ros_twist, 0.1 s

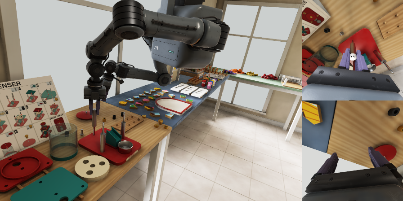R 256 -368 98, 10 -13 -99, 42 90 -8, 94. L 410 -39 149, 0 0 -100, -97 25 0, 20. Base. Camera 632 794 550, -51 -79 -35, -86 50 12

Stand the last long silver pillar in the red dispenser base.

right_twist: {linear: {x: 0.000, y: 0.000, z: 0.000}, angular: {x: 0.00, y: 0.00, z: 0.00}}
right_gripper: {position: 0.094}
left_twist: {linear: {x: 0.000, y: 0.000, z: -0.046}, angular: {x: 0.00, y: 0.00, z: 0.00}}
left_gripper: {position: 0.010}
cmd_vel: {linear: {x: 0.000, y: 0.000}, angular: {z: 0.00}}
